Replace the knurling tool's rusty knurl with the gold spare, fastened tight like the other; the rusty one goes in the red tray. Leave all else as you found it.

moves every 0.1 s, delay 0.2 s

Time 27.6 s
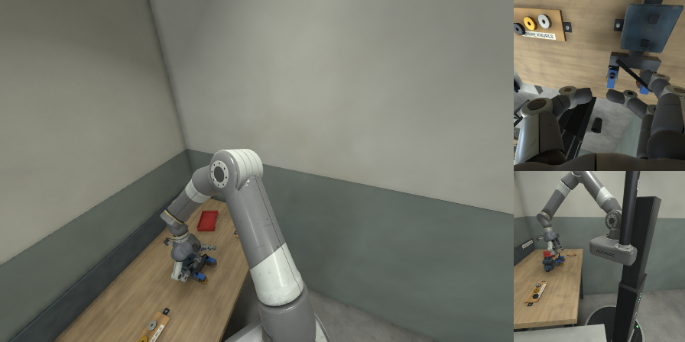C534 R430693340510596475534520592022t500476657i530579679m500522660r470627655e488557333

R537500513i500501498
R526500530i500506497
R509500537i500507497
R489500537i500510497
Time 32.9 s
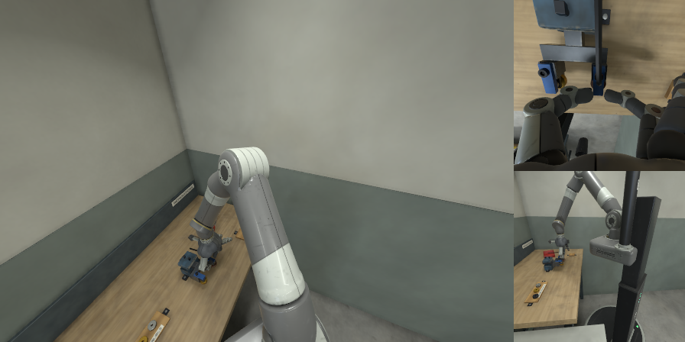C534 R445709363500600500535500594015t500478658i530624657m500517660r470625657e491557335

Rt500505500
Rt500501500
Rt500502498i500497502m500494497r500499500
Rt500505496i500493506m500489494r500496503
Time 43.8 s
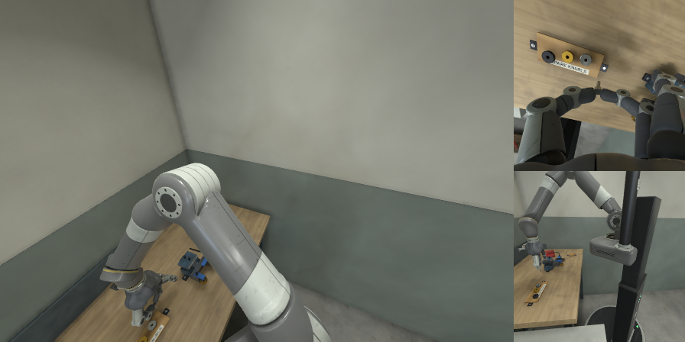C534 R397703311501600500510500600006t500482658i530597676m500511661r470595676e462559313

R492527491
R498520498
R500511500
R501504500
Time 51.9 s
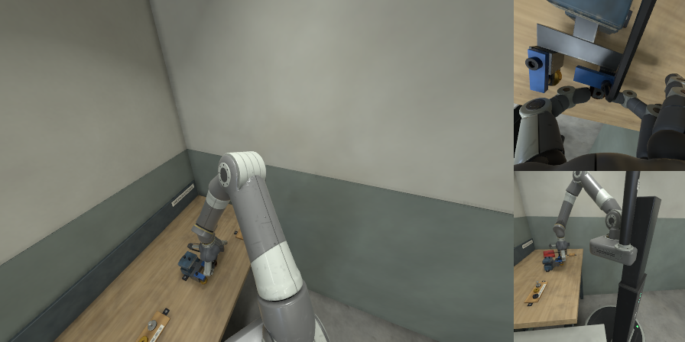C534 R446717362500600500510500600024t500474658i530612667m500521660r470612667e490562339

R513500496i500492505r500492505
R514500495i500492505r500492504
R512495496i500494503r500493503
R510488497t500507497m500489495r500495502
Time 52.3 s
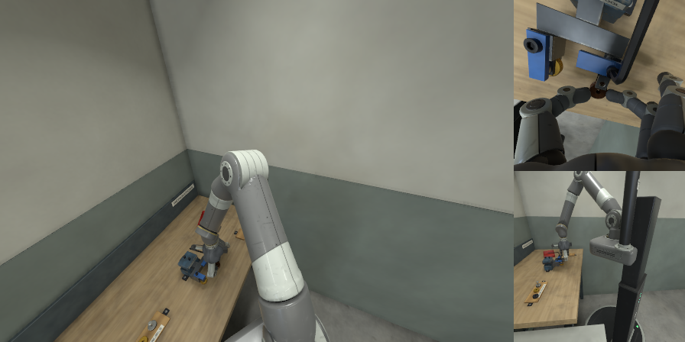C534 R451717360500600500510500600023t500474658i530602673m500521660r470602673e492560338

R504482506501501500500r500496502
R498480519501501501500i500498501
R491483533502502501500i500497501e514501506
R486490544502502502500e508509513
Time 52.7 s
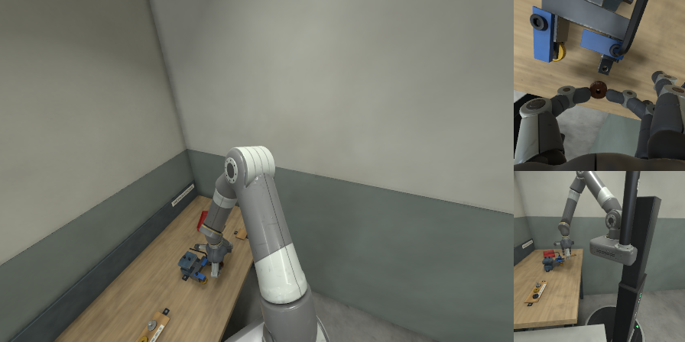C534 R455712361500600501510499599023t500474658i530597675m500521660r470596675e495556336

R482495549502502502500e502515515
R480496549503503502500e499517516
R480497548504503503500m500490495
R481499549504502503500
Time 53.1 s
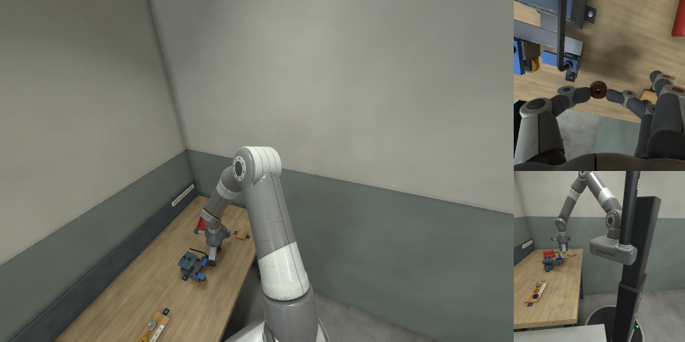C534 R448707381497600504514496599023t500474658i530594676m500521660r470594676e499561342

R482500550503502503500
R481501550503503503500
R481502549504503503500
R481502548504502503500
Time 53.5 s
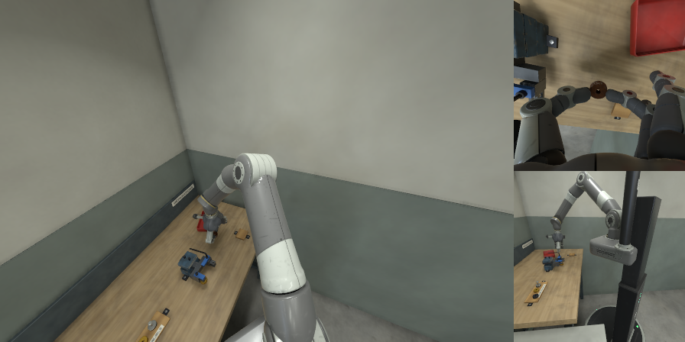C534 R440706401493599508517493598023t500474658i530594676m500521660r470594676e498569348

R480503549504502503500
R481505549504503503500e490536515
R482509547504503503500e489540515
R483513543504502502500e487542512
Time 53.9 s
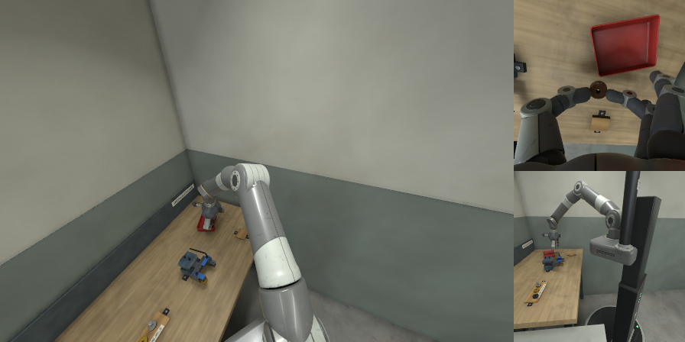C534 R431707423490599512521490597023t500474658i530594676m500521660r470594676e493582355

R486515532503501502500
R492517517
R497514507502501501500
R500508502
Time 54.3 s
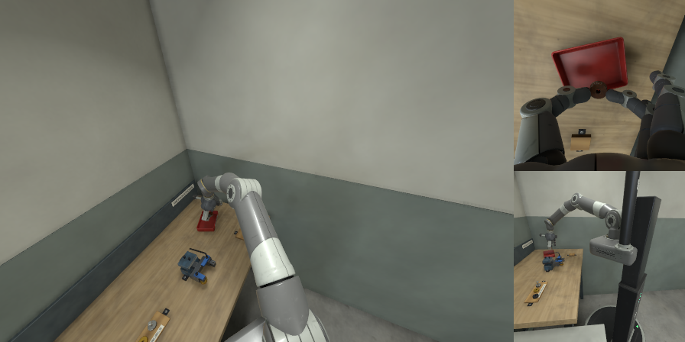C534 R424713441487598516525487596023t500474658i530594676m500521660r470594676e488600361

R500503500
hold
hold
hold
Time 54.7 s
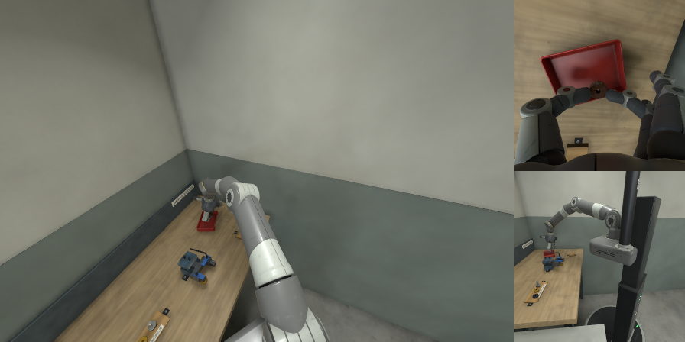C534 R423717443487598518526486596023t500474658i530594676m500521660r470594676e487605361

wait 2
R499504500
R498510501
R499515501
R500518500
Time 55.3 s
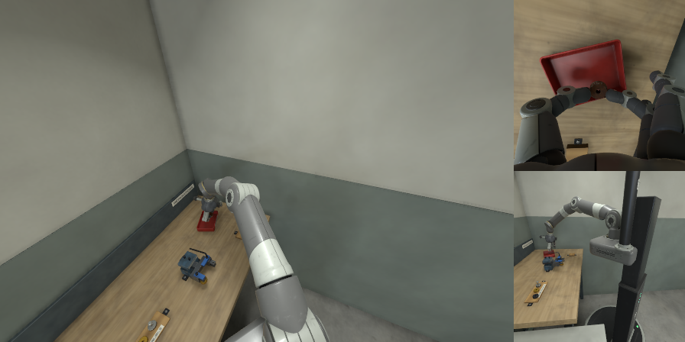C534 R423718443487598518526486596023t500474658i530594676m500521660r470594676e486606362

R500516500
R500515500
R500511500
R500508500
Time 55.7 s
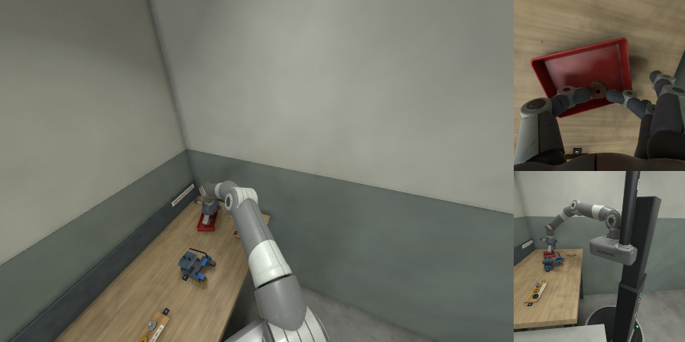C534 R423726443487598518526486596023t500474658i530594676m500521660r470594676e485612362

R500504500
R500502500
hold
hold
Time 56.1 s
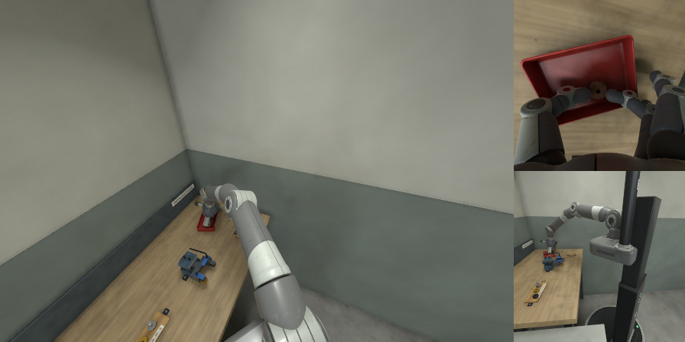C534 R423729443487598518526486596023t500474658i530594676m500521660r470594676e485614362

hold
Rt500503498m500495498
Rt500500499m500499500
Rt500498500m500502500
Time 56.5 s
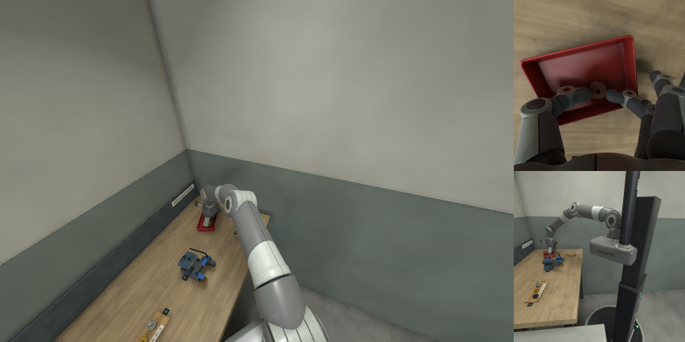C534 R423729443487598518526486596023t500474658i530594676m500521660r470594676e485614362

Rt500497500m500503500
Rt500495500i500504498m500507500r500504498
Rt500493500i500516492m500509500r500516491
Rt500495500i500517491r500517491
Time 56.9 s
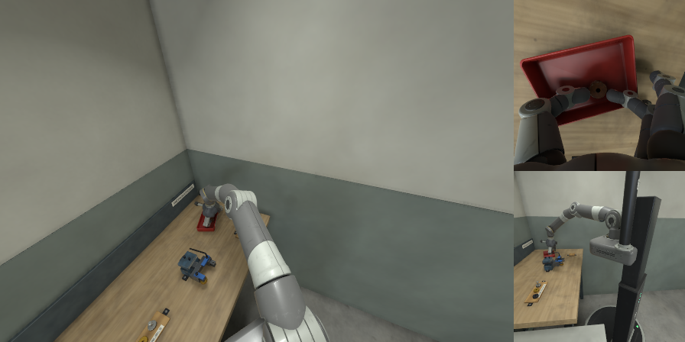C534 R423729443487598518526486596029t500471658i530595676m500524660r470595676e485614362

Ri500516490r500516490
Ri500514490r500515490
Ri500513490r500513490
Ri500510492r500510492
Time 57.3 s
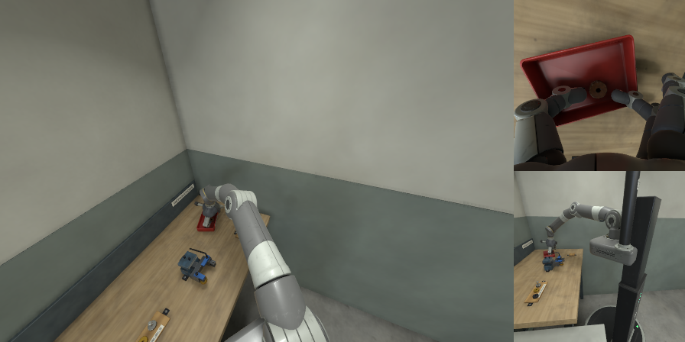C534 R423729443487598518526486596040t500467658i530612667m500530660r470612667e485614362

hold
R500499500r500505496
R500496500
R500491500i500501499r500504496
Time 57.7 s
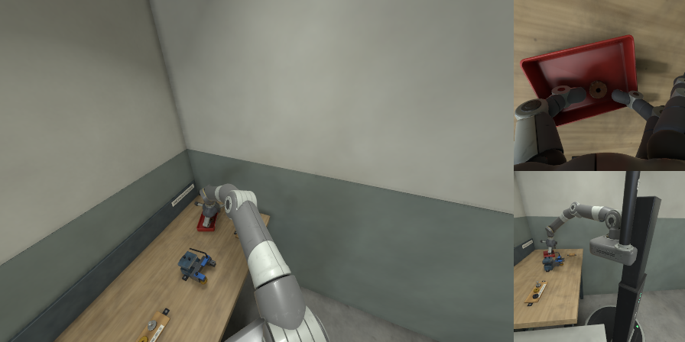C534 R423729443487598518526486596041t500466658i530624658m500531660r470621660e485614362

R501484500r500501499
R500473499
R500460498
R498456491499501500500
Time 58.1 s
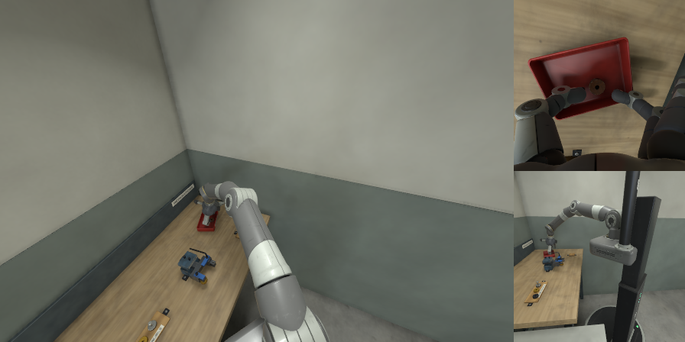C534 R423722443487597518526486596041t500466658i530625657m500531660r470625657e486608361

R495461478498503500500
R492468467498505500500
R491473460498506499500e501461484
R490478455497506499500e499465482
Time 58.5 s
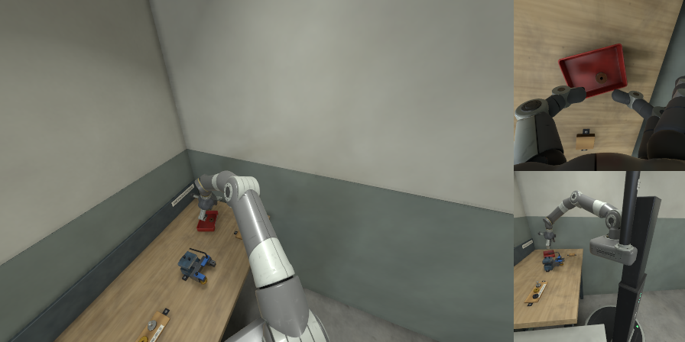C534 R421706436487598517529487595041t500466658i530625657m500531660r470625657e487595358

R489481453497506500500
R488484452496507500500
R489486452496507499500
R489488451497507499500
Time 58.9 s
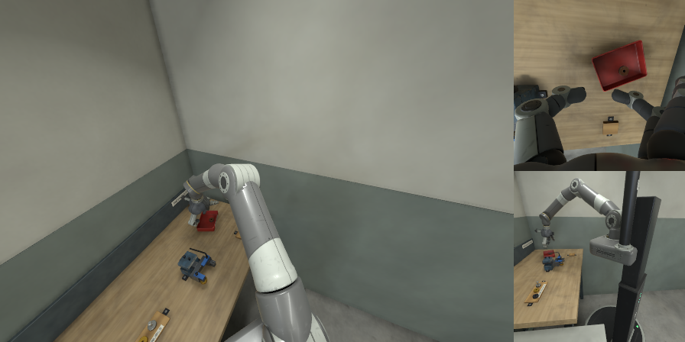C534 R417696416488598516538490592041t500466658i530625657m500531660r470625657e486577350

R488489450497507499500
R488491450497507499500
R489493451497507499500
R489495451497507499500e494485481
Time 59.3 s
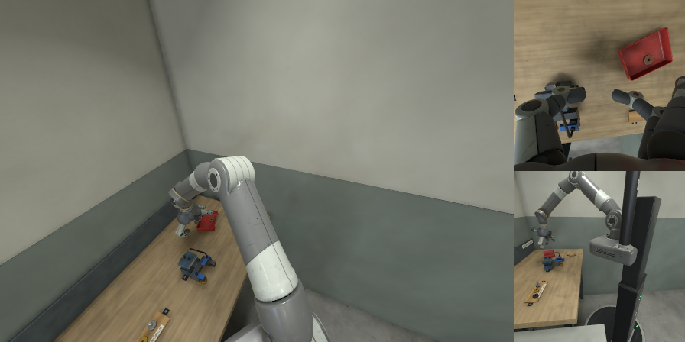C534 R411690392491599513550493587041t500466658i530625657m500531660r470625657e482563337

R488496450497507500500
R488498450497507500500
R488500450497507499500
R489502450497507499500
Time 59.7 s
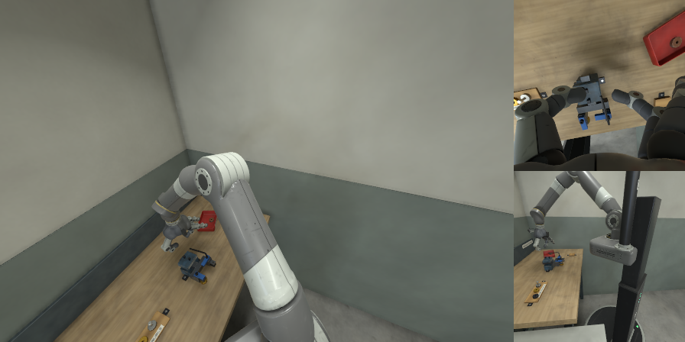C534 R406689369493599510559496581041t500466658i530625657m500531660r470625657e478557327

R489503451497507499500
R488504451497507499500
R488506450498507499500
R489509450498507499500
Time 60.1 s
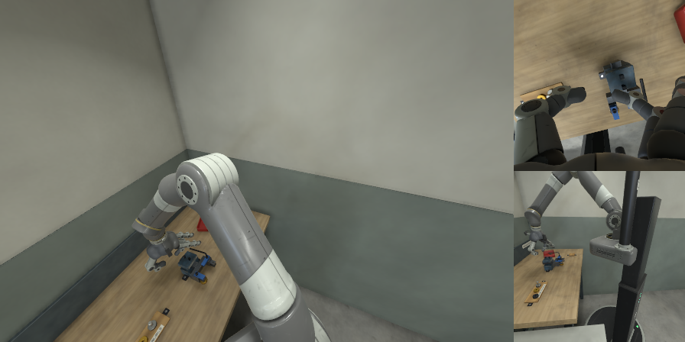C534 R401690347495600507568499573041t500466658i530625657m500531660r470625657e473554318

R489510451497507499500
R489511452497507499500e485504486
R489513452498506499500e483505486
R489516452498506499500
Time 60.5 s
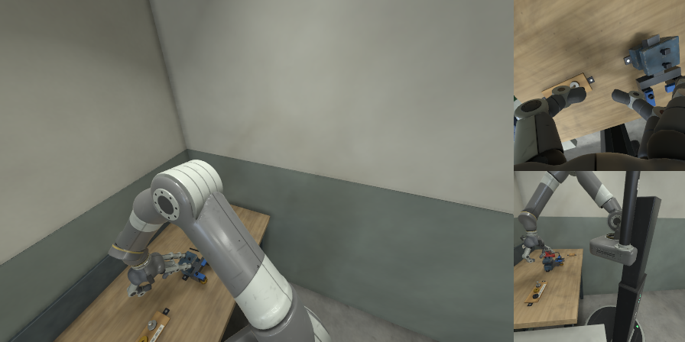C534 R397694328497600504575500566041t500466658i530625657m500531660r470625657e468553311

R489519453498507499500
R490522456498507499500
R491524459498506499500
R493529467499504500500
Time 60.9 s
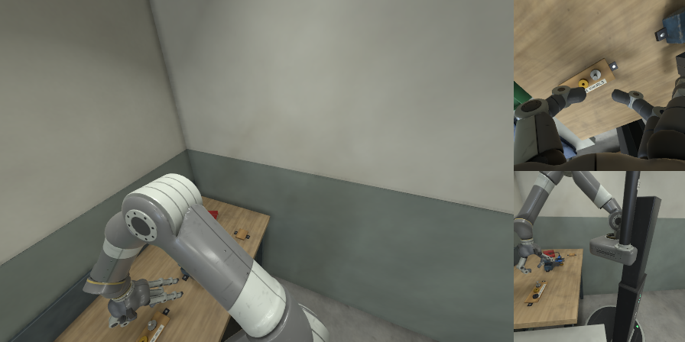C534 R393702307499600502582500558041t500466658i530625657m500531660r470625657e459557304

R496537480499503500500
R498537490
R499529498e486519502
R500517500e493511503
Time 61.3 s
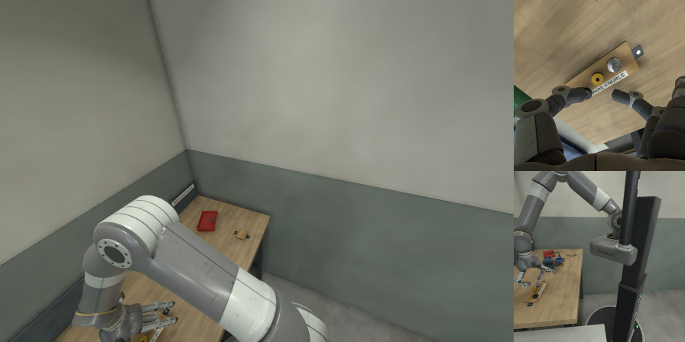C534 R390718294501600500585499552041t500466658i530625657m500531660r470625657e446568298

R501506500e498504501
hold
hold
hold
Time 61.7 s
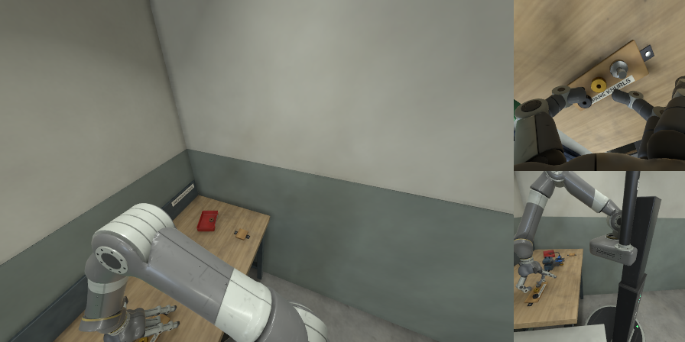C534 R390722294500600500585500553041t500466658i530625657m500531660r470625657e444571298

R501506500
R502511499
R501511499
R500509500
R500507501
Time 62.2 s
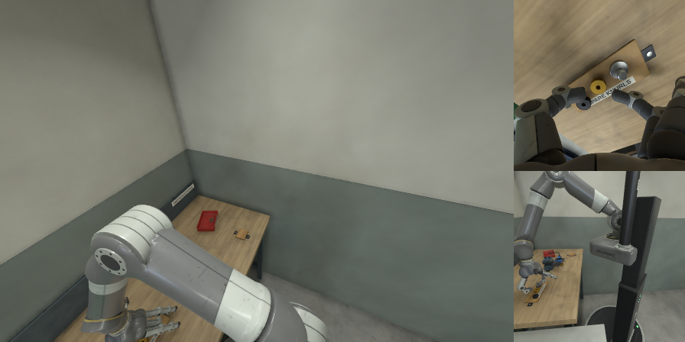C534 R390725294500600500585500553041t500466658i530625657m500531660r470625657e443572298

R500505501
hold
hold
hold
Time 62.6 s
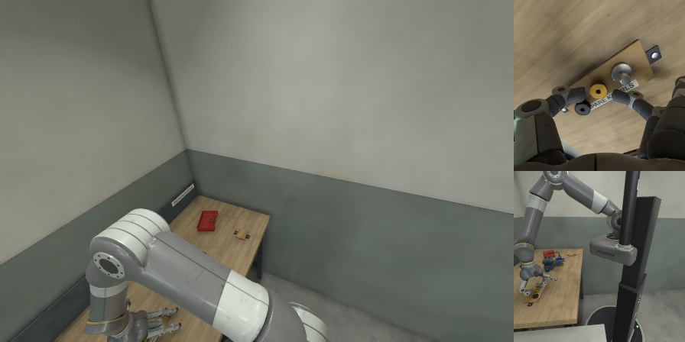C534 R390728294500600500585500553041t500466658i530625657m500531660r470625657e441575298

Rt500509500m500491500
Rt500502499m500498499
Rt500504499i500496503m500494498r500497503
Rt500503500i500500501m500495500r500500499
Rm500496500
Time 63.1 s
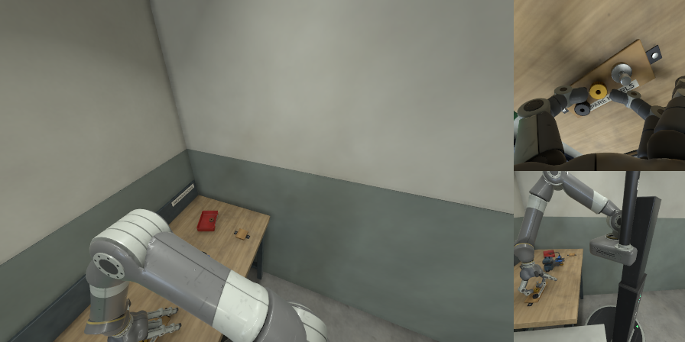C534 R390728294500600500585500553033t500470658i530625657m500526660r470625657e441575298

Rt500503500m500496501r500501499
Rt500504500m500497500
Ri500501499
Rt500504500m500498500
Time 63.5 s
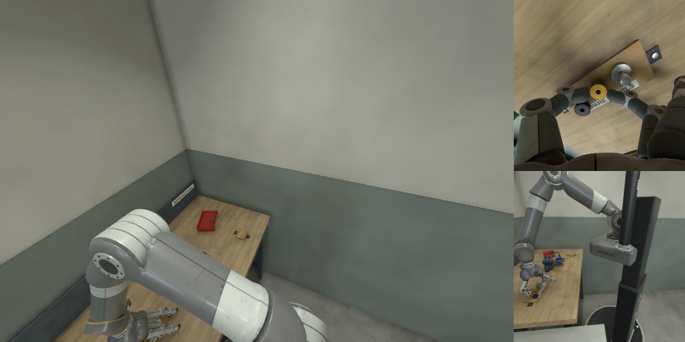C534 R390728294500600500585500553025t500473658i530624658m500522660r470621660e441575298

Rt500501498i500500501m500496498r500502498
Rt500503497i500495504m500492496r500498501
Rt500506496i500493506m500487494r500494505
Ri500492506m500488494r500492507
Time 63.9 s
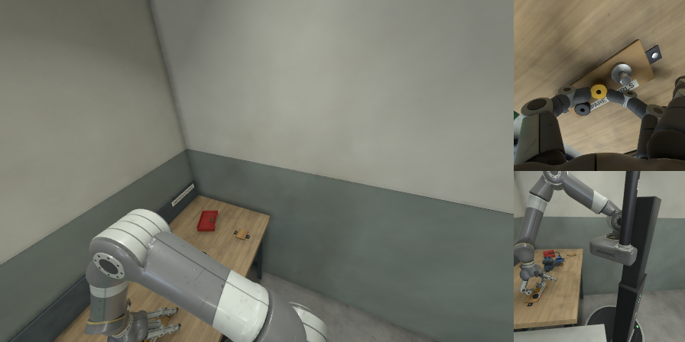C534 R390728294500600500585500553024t500474658i530623658m500521660r470621660e441575298

R500497500t500508497i500492506m500487495r500493505
R500494500i500492506r500495504
R500490500t500508496i500492505r500495503
R501485500i500492505m500489494r500494504
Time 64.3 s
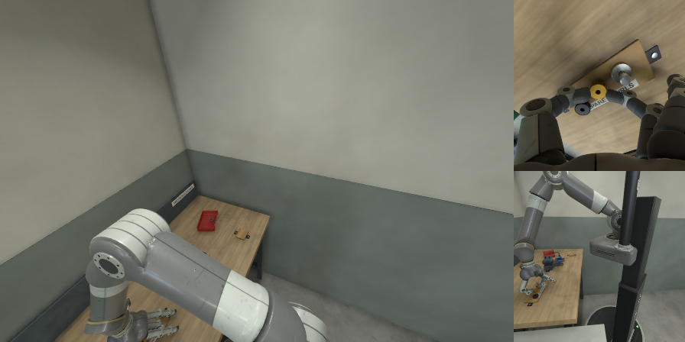C534 R390727294500600500585500553023t500474659i530614665m500520660r470611668e442574298

R501480500t500507497i500492505m500490495
R502472501500499500500t500506497i500492505m500491495r500495503e514481502
R504461503500498500500i500492504e522474504
R510456509500496500500i500491504m500492496e529470505
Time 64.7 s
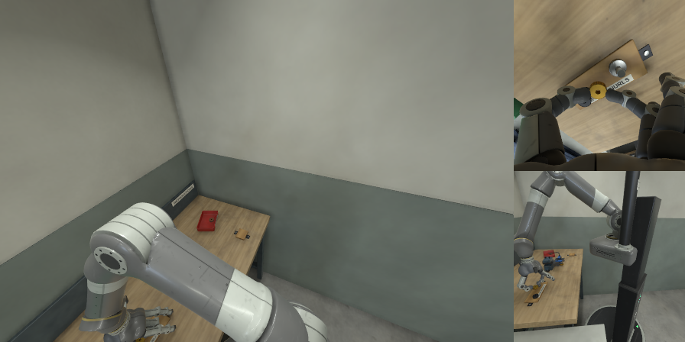C534 R391720294500600500585500553023t500474659i530606670m500520661r470606671e445570298

R519458517500493500500t500505497i500493504r500498501e533471509
R526463524500491499500r500498501e535472512
R530469528500489499500r500498501e536475513
R532473529500488500500r500498501
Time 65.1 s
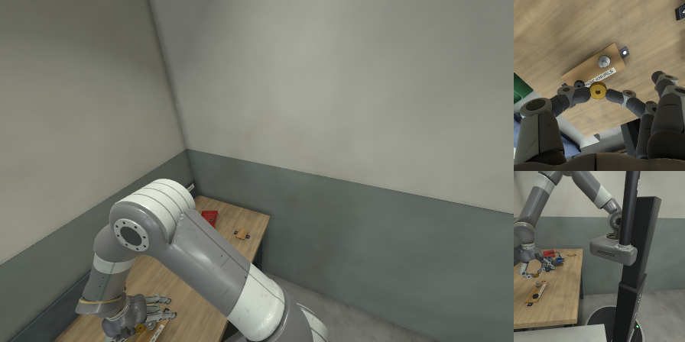C534 R398700301500600500579500561023t500474659i530596676m500520661r470602673e461554301

R534476530500487499500i500499500r500498501
R536480532499487499500
R536484533499487499500
R537488534500486499500r500498501
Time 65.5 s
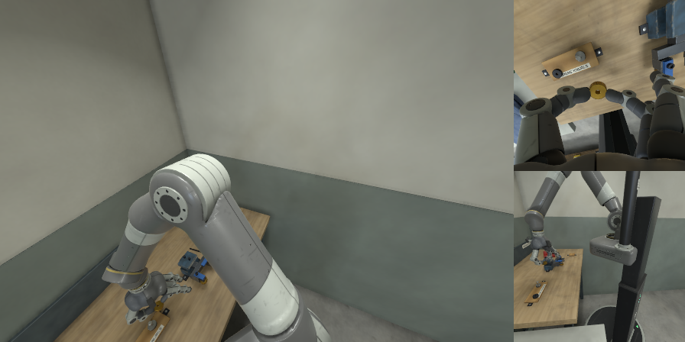C534 R413689314499600500566500575023t500473658i530594677m500520661r470601674e477545306

R538492534500485499500
R538497534500486499500
R537501535500486500500e524497513
R537505535500486500500e522500516
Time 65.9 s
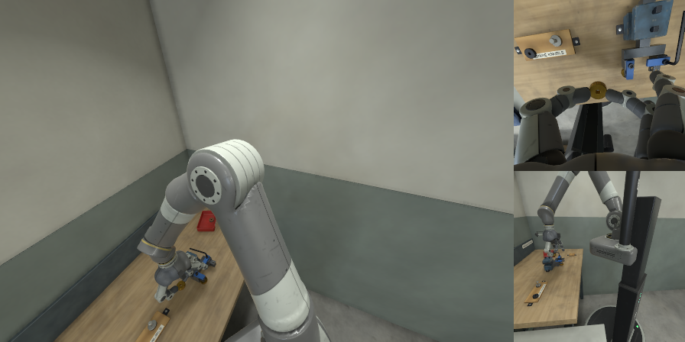C534 R430685330500600500547500588023t500473658i530594676m500520661r470599675e490541309

R538509534500486499500e519503516
R537514533500486499500e516506519
R535519532500487500500
R531525530501488500500
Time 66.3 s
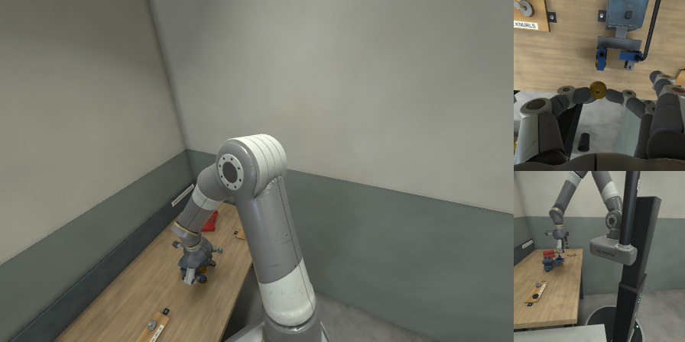C534 R446689345500600500527501596023t500473658i530594676m500520661r470599675e499542317

R526530526501490499500
R514534521501492499500
R498539516501496500500
R489537510
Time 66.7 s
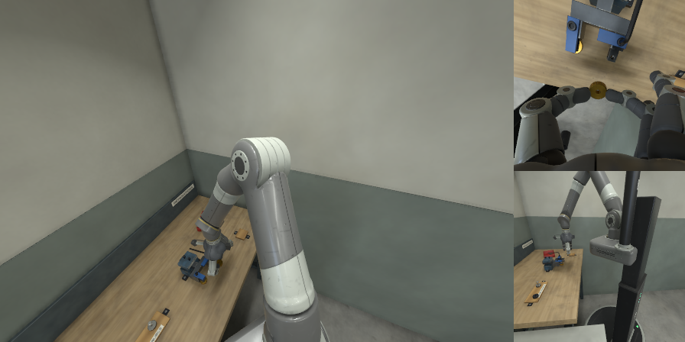C534 R457703357500600500511500599023t500473658i530594676m500520661r470599675e500549329

R487528506
R491516503501500500500
R496507500
R498503500
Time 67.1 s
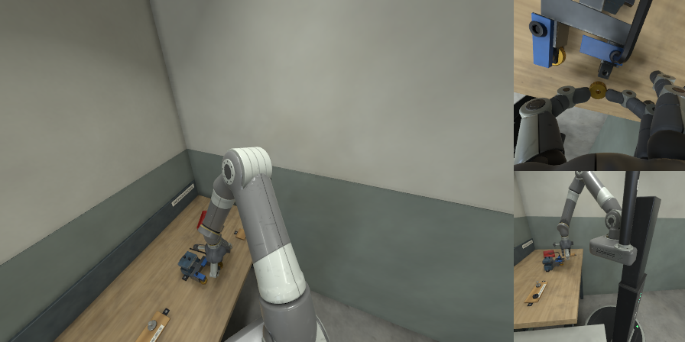C534 R453715360500600500510500600023t500473658i530594676m500520661r470599675e494557336

hold
hold
hold
hold
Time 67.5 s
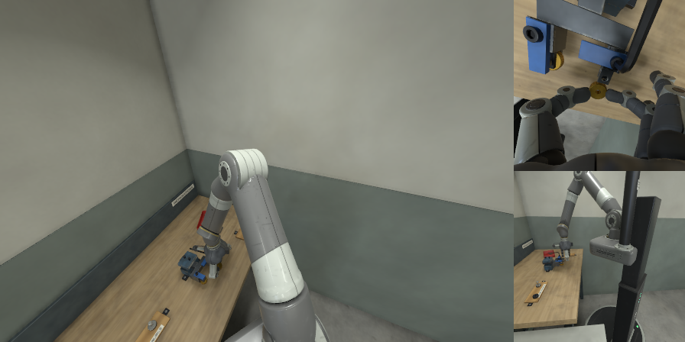C534 R452716360500600500510500599023t500473658i530594676m500520661r470599675e491559337

hold
R498499501
R497499502
R497499502
R496500501
R496500501
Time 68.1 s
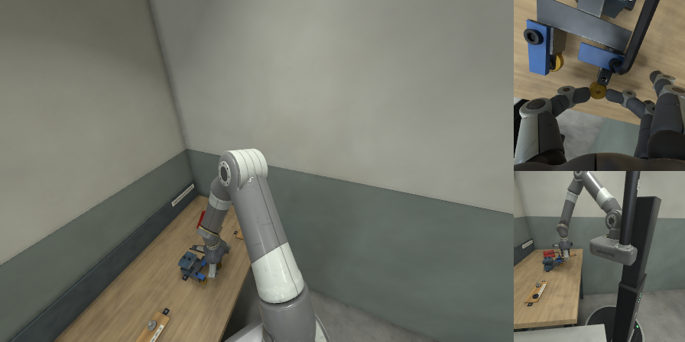C534 R451716361500600500510500600023t500473658i530594676m500520661r470599675e491559337

R497500501
R498500501
hold
hold
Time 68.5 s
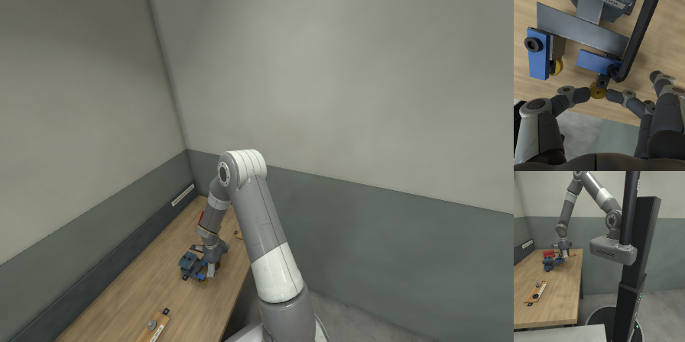C534 R450716361500600500510500600023t500473658i530594676m500520661r470599675e490560338

hold
R498499501
R495499502
R493500502
